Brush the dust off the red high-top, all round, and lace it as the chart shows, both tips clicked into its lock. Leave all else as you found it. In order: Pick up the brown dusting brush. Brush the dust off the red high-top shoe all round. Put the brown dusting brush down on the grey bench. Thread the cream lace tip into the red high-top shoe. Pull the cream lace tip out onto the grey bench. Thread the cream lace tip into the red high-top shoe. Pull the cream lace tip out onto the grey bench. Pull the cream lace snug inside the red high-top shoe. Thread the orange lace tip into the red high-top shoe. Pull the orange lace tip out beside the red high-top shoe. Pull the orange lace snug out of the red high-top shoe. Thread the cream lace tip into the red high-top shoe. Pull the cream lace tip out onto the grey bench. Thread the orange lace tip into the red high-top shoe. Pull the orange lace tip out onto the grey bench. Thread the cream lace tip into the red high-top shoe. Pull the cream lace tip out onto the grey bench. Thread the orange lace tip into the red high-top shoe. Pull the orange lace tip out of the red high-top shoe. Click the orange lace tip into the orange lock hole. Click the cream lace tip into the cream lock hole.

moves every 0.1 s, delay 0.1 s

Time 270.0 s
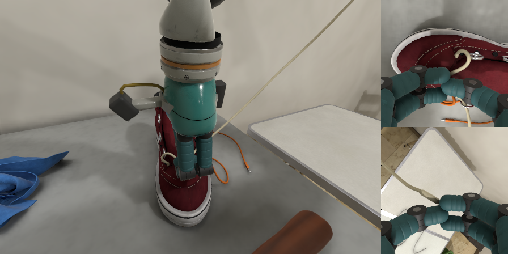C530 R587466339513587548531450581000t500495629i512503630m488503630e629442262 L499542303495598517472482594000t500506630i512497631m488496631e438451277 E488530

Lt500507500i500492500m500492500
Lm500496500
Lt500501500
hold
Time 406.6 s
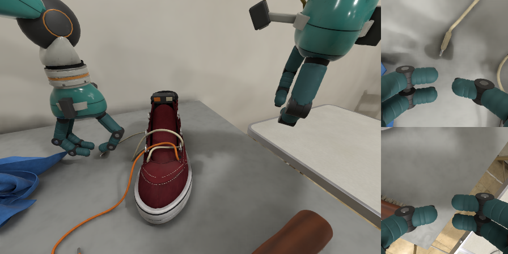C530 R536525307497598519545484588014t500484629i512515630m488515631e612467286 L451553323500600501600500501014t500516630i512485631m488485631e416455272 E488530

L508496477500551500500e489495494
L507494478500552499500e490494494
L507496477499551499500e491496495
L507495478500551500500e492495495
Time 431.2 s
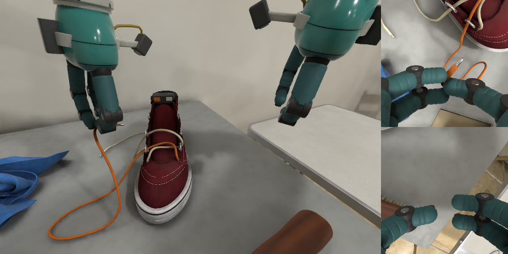C530 R536525307497598519545484588014t500484629i512515630m488515631e612467286 L470529307486599498569508428000t500508630i512494631m488498630e421436270 E488530

L532505512500495507500
L532505512500495507500
L530505511500495507500
L524504509500496505500
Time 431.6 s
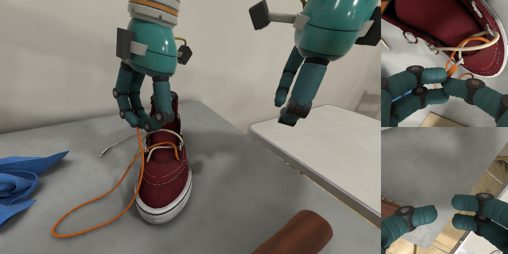C530 R536525307497598519545484588014t500484629i512515630m488515631e612467286 L483531312476597495573515434000t500508630i512494631m488498630e440441275 E488530

L517503505500497503500
L508502503
L502501501501500501500
hold
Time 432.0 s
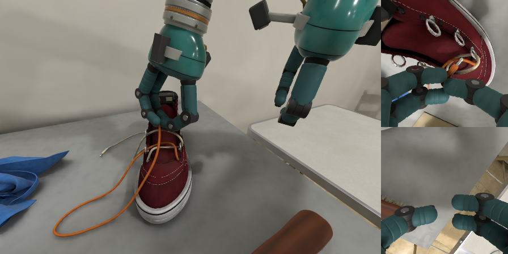C530 R536525307497598519545484588014t500484629i512515630m488515631e612467286 L489532314472596494575518436000t500508630i512494631m488498630e451446277 E488530

L500500500500500500500
hold
hold
L500502501
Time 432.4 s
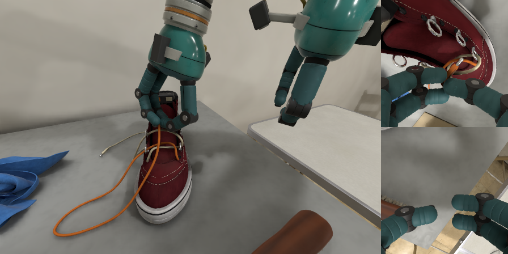C530 R536525307497598519545484588014t500484629i512515630m488515631e612467286 L489532314472596494575518436000t500508630i512494631m488498630e451446277 E488530

L499504502
L499507504500501500500
L499508505500502500500
L499508505
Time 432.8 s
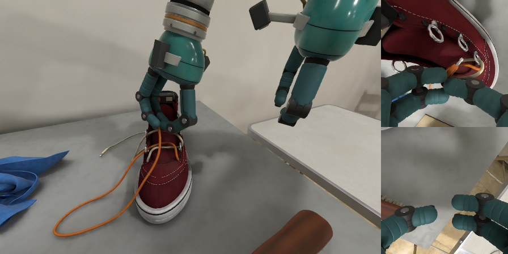C530 R536525307497598519545484588014t500484629i512515630m488515631e612467286 L489534315472596494575518436000t500508630i512494631m488498630e451447277 E488530

L500507504500501500500
L501504503
L502502502
L504502501502500500500
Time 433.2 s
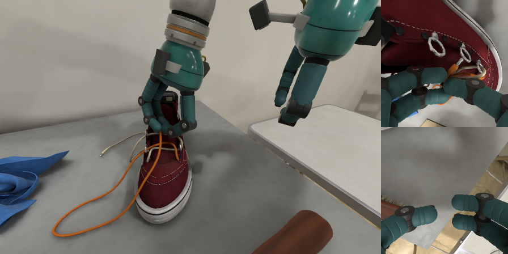C530 R536525307497598519545484588014t500484629i512515630m488515631e612467286 L489536317471596494574518435000t500508630i512494631m488498630e452450277 E488530

L505502500503499499500
L505501500504498499500e502494499
L505502500504498498500
L505502500505497498500
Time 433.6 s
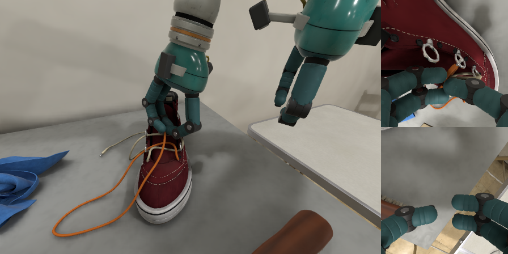C530 R536525307497598519545484588014t500484629i512515630m488515631e612467286 L491537317473596498575520437000t500508630i512494631m488498630e453449277 E488530

L505502500506497498500
L505502500506497498500
L505502500505498498500
L504501501504498498500
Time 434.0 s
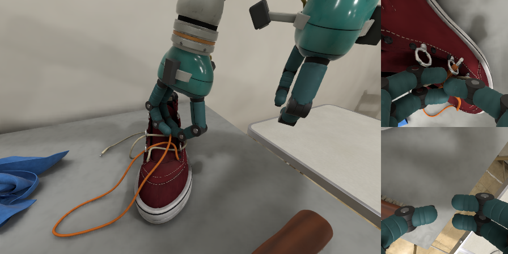C530 R536525307497598519545484588014t500484629i512515630m488515631e612467286 L493538317476597505578523442000t500508630i512494631m488498630e453447277 E488530

L502501501503498499500
hold
L501501500501500500500
hold
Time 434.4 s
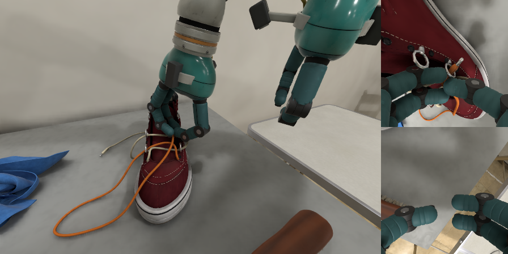C530 R536525307497598519545484588014t500484629i512515630m488515631e612467286 L494538318477597508579524444000t500508630i512494631m488498630e453446277 E488530

L500500500t500496497
Lt500497498i500504498m500501500
Lt500498498i500503498m500499500
Lt500500499i500501499m500497500
Lt500504499i500496499m500492500
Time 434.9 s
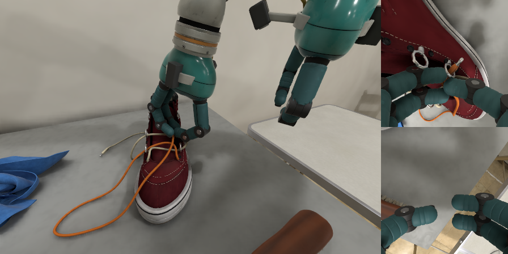C530 R536525307497598519545484588014t500484629i512515630m488515631e612467286 L494538317477597508579524444000t500508630i512494631m488497630e453446277 E488530

Lt500507500i500492499m500490501
Lt500507500i500492500m500491501
hold
Li500498500
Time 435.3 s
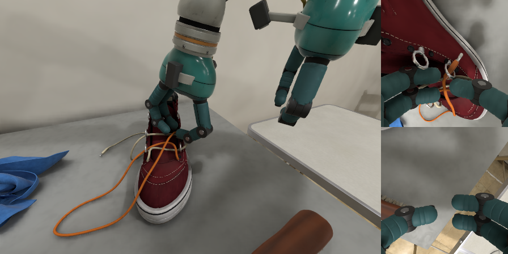C530 R536525307497598519545484588014t500484629i512515630m488515631e612467286 L494538318477597508579524444010t500515629i512487630m488488631e453446277 E488530

hold
hold
hold
hold
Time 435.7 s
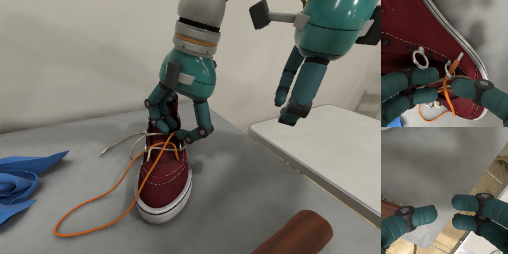C530 R536525307497598519545484588014t500484629i512515630m488515631e612467286 L494539318477597508579524444012t500516629i512486630m488486631e453446277 E488530

hold
Lt500499500
hold
hold
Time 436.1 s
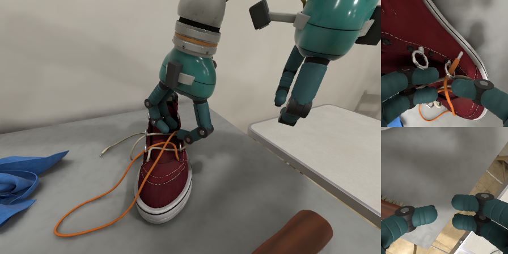C530 R536525307497598519545484588014t500484629i512515630m488515631e612467286 L494539317477597508579524444012t500515629i512486630m488486631e453446277 E488530

hold
hold
hold
hold
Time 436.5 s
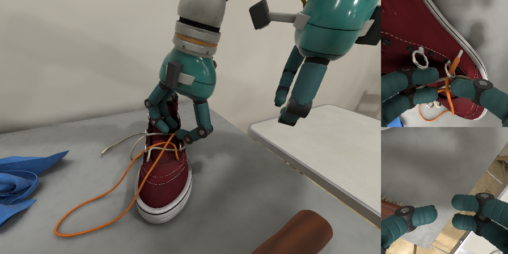C530 R536525307497598519545484588014t500484629i512515630m488515631e612467286 L494539317477597508579524444011t500515629i512486630m488486631e453446277 E488530

hold
hold
hold
hold
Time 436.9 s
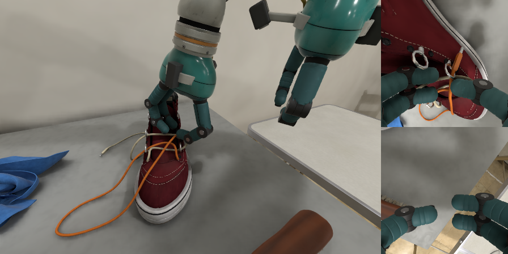C530 R536525307497598519545484588014t500484629i512515630m488515631e612467286 L494539317477597508579524444011t500515629i512486630m488486631e453446277 E488530

hold
hold
hold
hold
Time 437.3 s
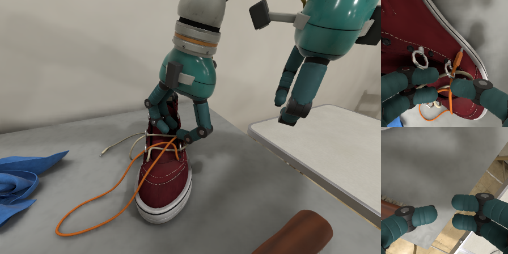C530 R536525307497598519545484588014t500484629i512515630m488515631e612467286 L494539317477597508579524444011t500515629i512486630m488486631e453446277 E488530

hold
hold
Rt500499501m500501500 L501498500
L501495500
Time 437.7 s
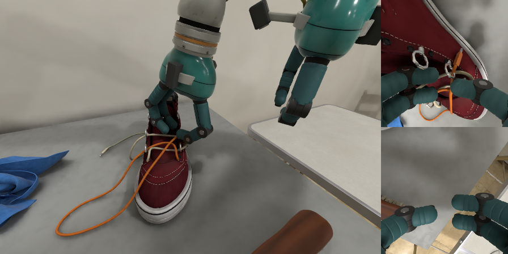C530 R536525307497598519545484588014t500484629i512515630m488515631e612467286 L494539317477597508579524444011t500515629i512486630m488486631e453446277 E488530

Rt500499500i500501500 L501491499
R500500500500500501500 L499488498
R498502502499499504500 L489482494
R495504503498497509500 L477477489e476474493
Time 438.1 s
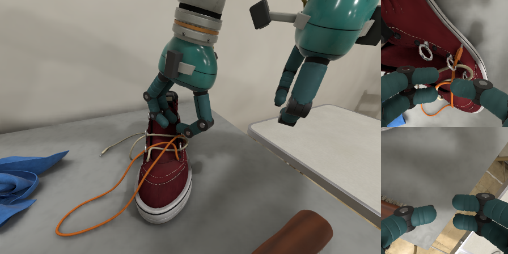C530 R536525307496598519545485588016t500483629i512516630m488516631e612467286 L494534317477597508579524444011t500515629i512486630m488486631e452444276 E488530

R491508505498496516500 L465473486499502500500e465469489
R489510508497495521500 L457473485498507499500e456472486
R488511509496494523500 L452480490495522498500e445482484
R488511509497493524500 L450489495492537497500e442494483
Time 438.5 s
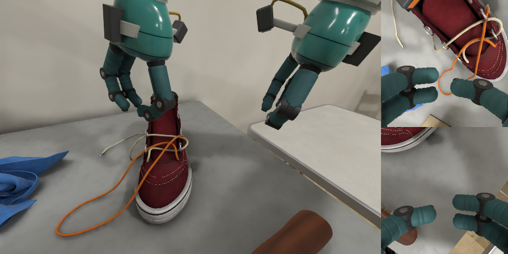C530 R531528310471595514541499591016t500483629i512516630m488516631e619469280 L478523311478597509574522437011t500515629i512486630m488486631e438432272 E488530

R488512509497494524500 L450496499491545497500
R488510509497495523500 L452498501492549496500e440516480
R488511508497495522500 L453500501494550496500
R488511507498494521500 L454500501495548496500
